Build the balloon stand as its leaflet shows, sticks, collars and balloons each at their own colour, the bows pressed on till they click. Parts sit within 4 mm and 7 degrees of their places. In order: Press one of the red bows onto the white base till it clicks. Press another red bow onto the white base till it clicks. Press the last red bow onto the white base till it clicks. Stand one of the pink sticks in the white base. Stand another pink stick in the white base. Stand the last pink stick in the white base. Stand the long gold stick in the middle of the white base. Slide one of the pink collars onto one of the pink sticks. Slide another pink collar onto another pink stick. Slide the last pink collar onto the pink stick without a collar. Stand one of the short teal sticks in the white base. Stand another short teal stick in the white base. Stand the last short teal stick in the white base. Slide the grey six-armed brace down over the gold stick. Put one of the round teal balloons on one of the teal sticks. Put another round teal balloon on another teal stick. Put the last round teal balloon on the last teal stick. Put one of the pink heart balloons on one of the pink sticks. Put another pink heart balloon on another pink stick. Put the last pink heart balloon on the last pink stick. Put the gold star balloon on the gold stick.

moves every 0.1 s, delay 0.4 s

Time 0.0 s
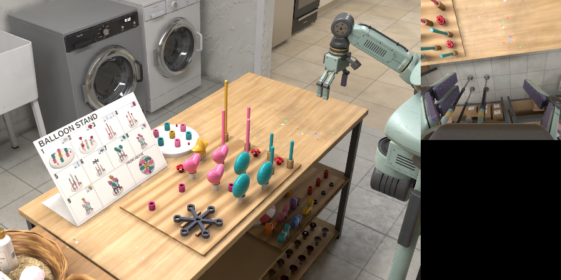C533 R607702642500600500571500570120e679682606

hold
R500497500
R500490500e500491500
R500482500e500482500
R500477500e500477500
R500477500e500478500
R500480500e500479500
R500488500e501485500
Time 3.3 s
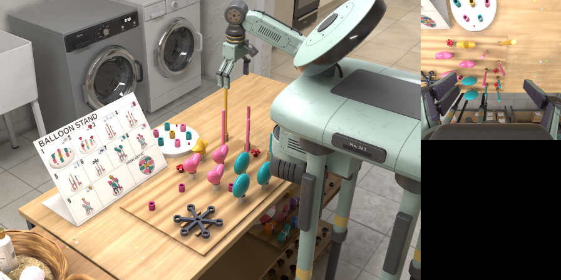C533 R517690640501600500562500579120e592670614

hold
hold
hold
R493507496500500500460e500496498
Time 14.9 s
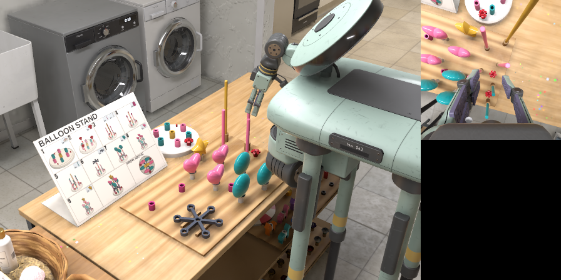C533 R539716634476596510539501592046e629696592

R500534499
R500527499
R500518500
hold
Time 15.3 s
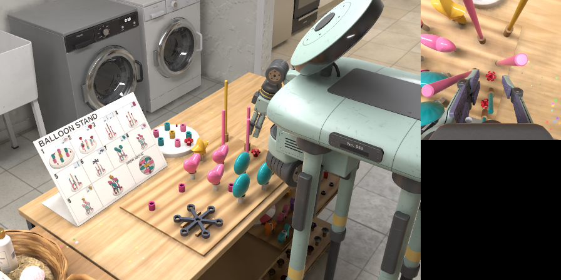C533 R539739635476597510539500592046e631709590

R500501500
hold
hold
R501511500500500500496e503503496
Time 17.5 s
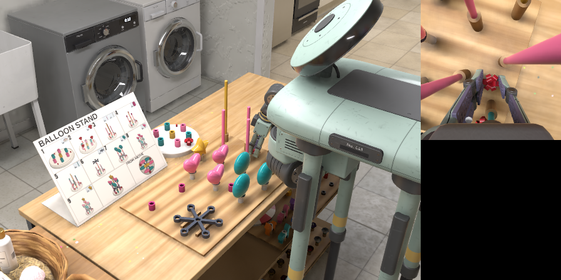C533 R540757634476597510539500592031e632718587

R500478500
R500466500
R500458500e498474506
R500448500
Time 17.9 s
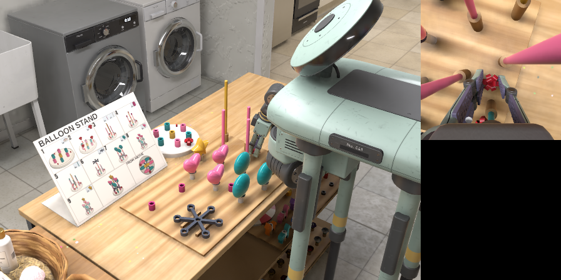C533 R540756634476597510539500592030e632717587

R500442501
R500438500e492463508
R499438500e491459506
R493439501
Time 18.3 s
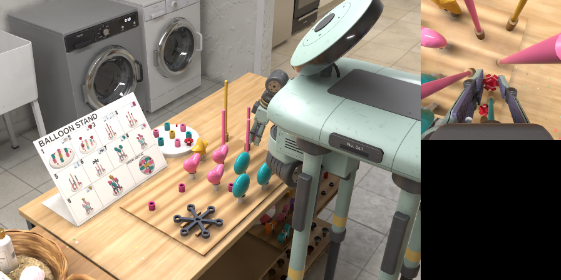C533 R540739634476597511540500592030e631707590

R484444503500499500500
R465461507500497499500e470467526
R448481511500494499500e460474534
R437497513500490500500e454483538
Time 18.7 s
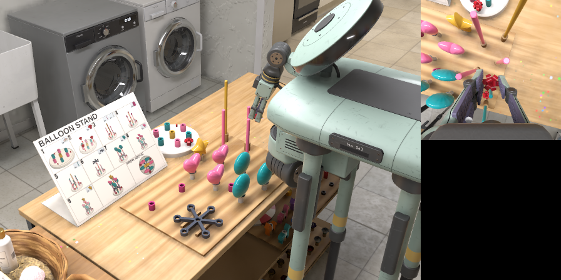C533 R539713634476597510539500592030e627692593

R437505513500488500500e453492536
R438509512500488500500e451496534
R436511512500488501500e449499531
R435513513501487501500e446501528
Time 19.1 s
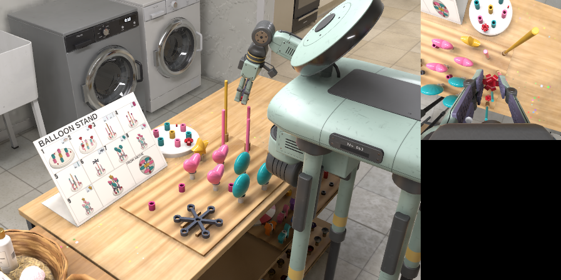C533 R520702638477597508531500595030e612681606

R436513513501487501500e443503525
R437512513501487501500e442503521
R436512512501487501500e441504517
R436513513501487501500e439507513
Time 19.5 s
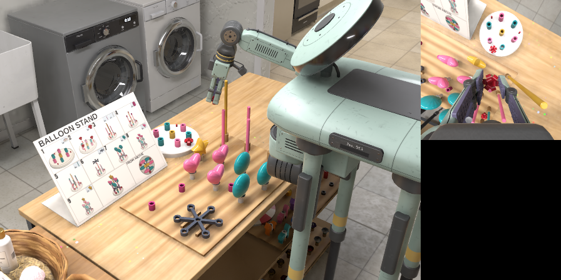C533 R494706643476597502514501599030e590680619

R437514513501488501500e439507508
R439517513501489501500e440509504
R440522512501489502500e441513501
R448534510501492502500e451517500
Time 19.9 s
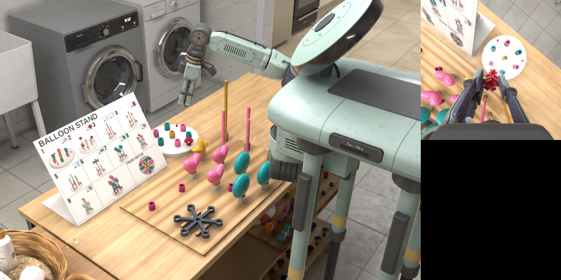C533 R468711648476597498495501600030e565681626

R461544508502496501500e467521500
R478550505e485525503
R492551503e500527505
R500547502500500501500e509524505
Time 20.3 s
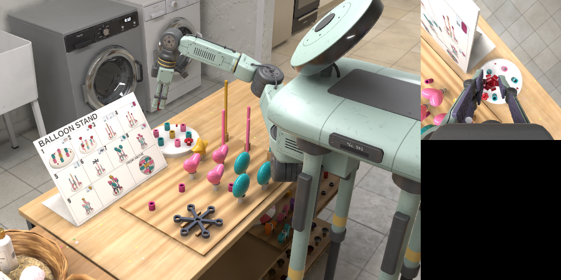C533 R444719652475597494481501598030e541686626

R501540501e506519504
R501530500
R500523500
R500512500
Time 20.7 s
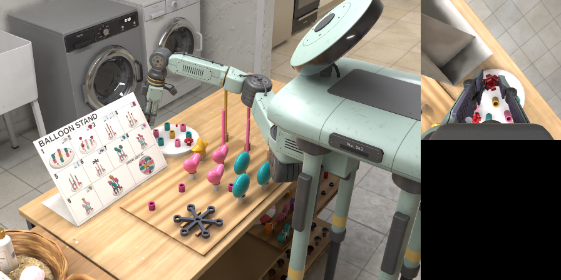C533 R439739653475597495479500598030e538696628

R500505500
hold
hold
Re502490499
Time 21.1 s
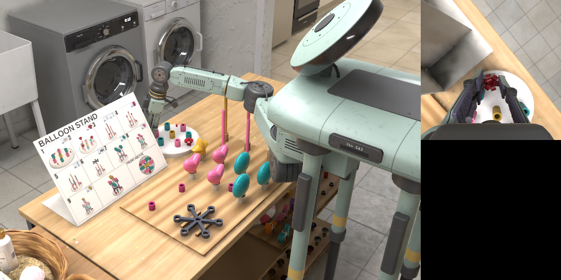C533 R439749653475597494479500598030e539701628

Re501478498
Re501469496
Re500466494
Re497467493
Re495467491
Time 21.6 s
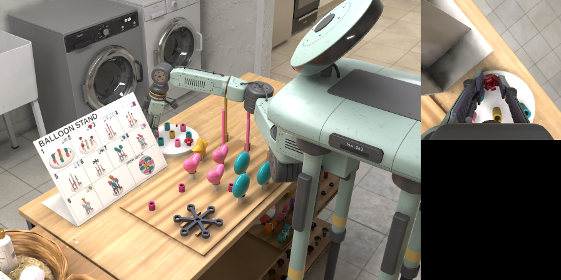C533 R439749653475597495479500598030e540697628

Re494469490
Re492471489
Re493479491
hold
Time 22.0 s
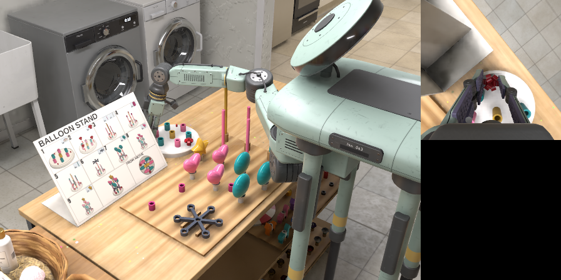C533 R439749653475597494479500598030e538683625

hold
hold
R501503500
R502506500
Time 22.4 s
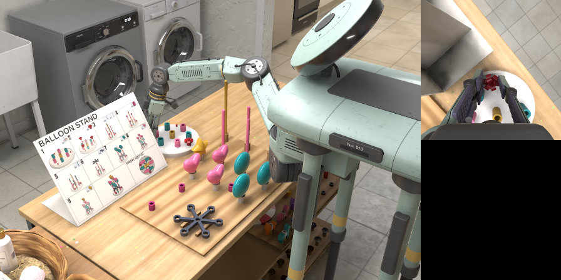C533 R439749653475597495479500598030e536674622

R501508500e503509504
R501508500e503511505
R500508501
R500507500
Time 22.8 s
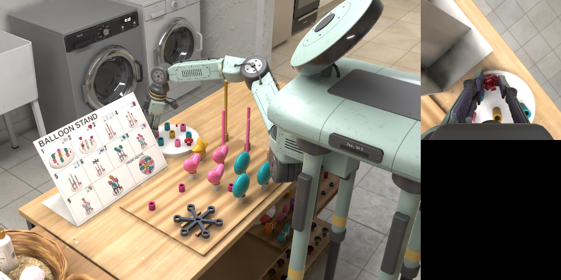C533 R439750653475597494479500598030e536675622

R500508500
R500508500
R500510500
R500512500
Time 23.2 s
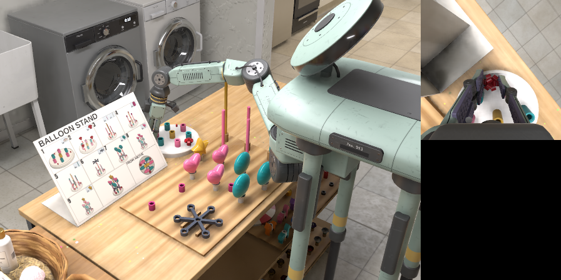C533 R439753654475597494479500598030e537679624

hold
hold
R500508500
R500504500
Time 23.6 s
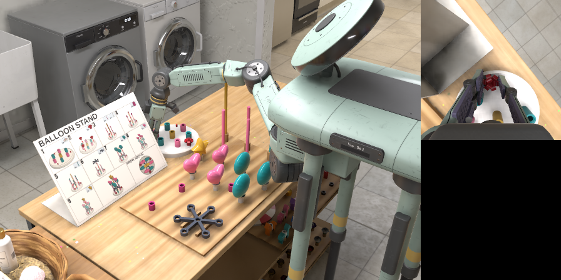C533 R439754654474596495479500598030e537679624

R500501500
R500499500
hold
hold
R500499500500500500516
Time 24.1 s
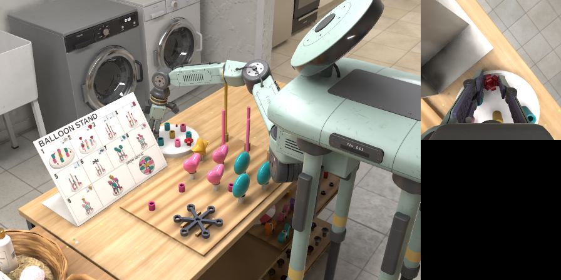C533 R439754654474597495479500598030e538679624

hold
R500499500
hold
hold
hold
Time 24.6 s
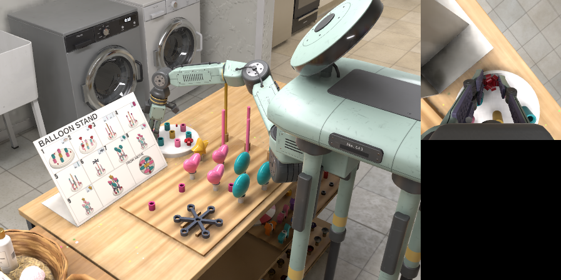C533 R439754654475597495479500598034e538679624

R500494500
R501483500e503498500
R503469501e506496500
R507459502e510496500
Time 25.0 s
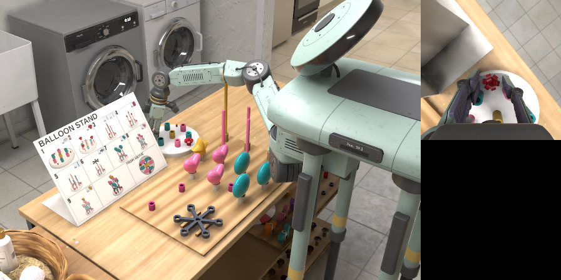C533 R439753654475597495479500598047e538679624

R516454498500501499500e518495501
R526453491499504499500e528499504
R537457482498509498500e540500504
R547467473497515496500e546502503
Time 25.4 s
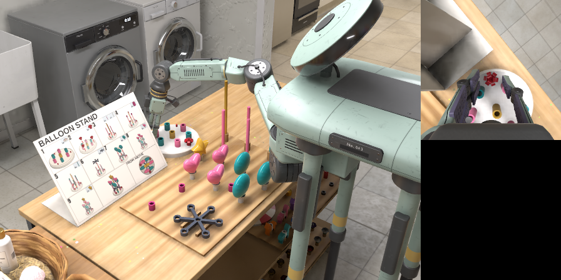C533 R441742654474597495479500598047e540677624

R552478467496519494500e549500499
R555483463495521494500e549499496
R556486463495522494500e549499493
R557488465495522494500e546503492
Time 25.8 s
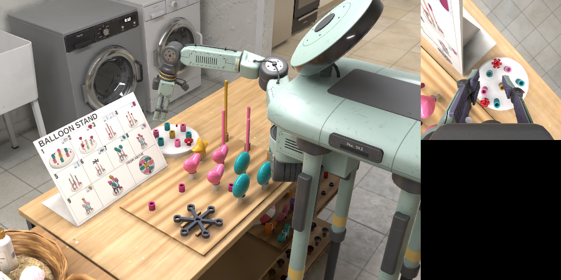C533 R455725647476597496492502600047e555677625

R559488467496522494500e548497486
R560487471496522494500e549489479
R562487476496523494500e550486473
R564487480496523494500e550487469
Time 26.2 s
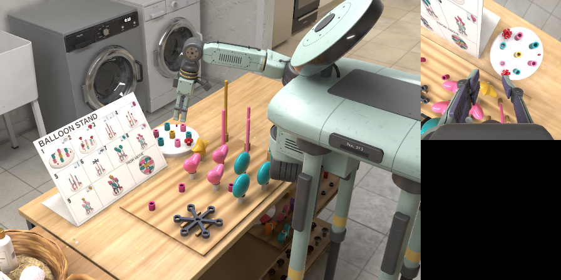C533 R478718633482598498523506597047e576676622

R565488485497522494500e549489465
R566487490498522494500e547491462
R567488494498523494500e545499462
R568488498498523495500e542504461
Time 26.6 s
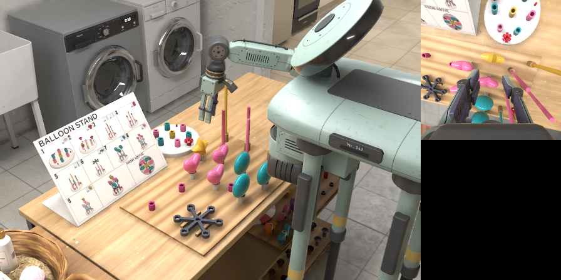C533 R503713623488599499553507584047e598672612

R566490501498521495500
R566493502499520495500
R562505502499515496500
R554523501499509497500e530532473
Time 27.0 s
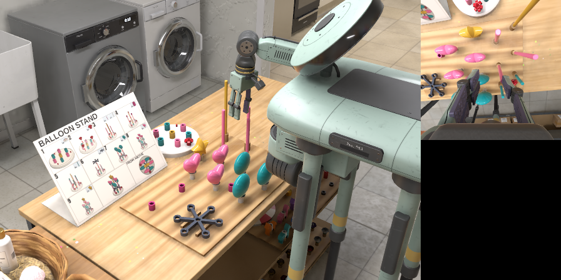C533 R530707620495600500577504563047e617671596

R538542501499504498500e523553491
R518557501e515559502
R504562501500500499500e508555505
R500562499e504554504
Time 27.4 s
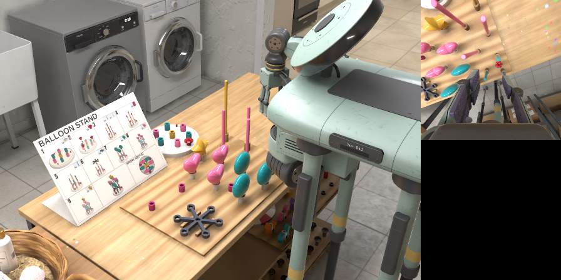C533 R556709621499600500589501545047e631679581

R499553499
R499545500e501543499
R500536500e497540500
R500528500e497534499
